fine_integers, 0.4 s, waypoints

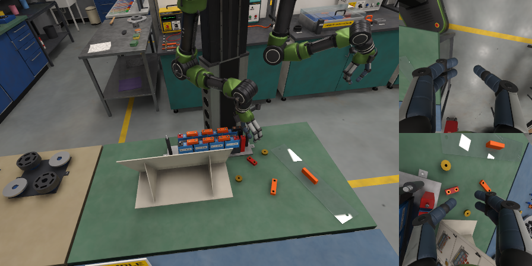R 323 -121 158, 43 18 -88, 90 2 44, 33, tips 0 -26 146, 12 25 147, -12 25 146. L 338 441 266, 0 0 -100, 31 95 0, 29, tips 0 24 145, 12 -22 146, -12 -22 146. Base. Camera 862 -603 859, -67 28 -69, 45 89 -7
32256,-12074,15825,19621,20928,6454,3342,0,-2571,14590,1152,2479,14680,-1151,2484,14628,33757,44083,26638,4923,31026,-43,2898,0,2377,14541,1152,-2214,14624,-1151,-2249,14629,0,0,0

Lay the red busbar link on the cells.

33172,-12038,13108,25561,16535,4759,3312,0,-2563,14594,1151,2446,14668,-1151,2410,14626,33754,44062,26646,4923,31026,-37,2903,0,2382,14537,1152,-2196,14625,-1151,-2257,14623,-5,6,2
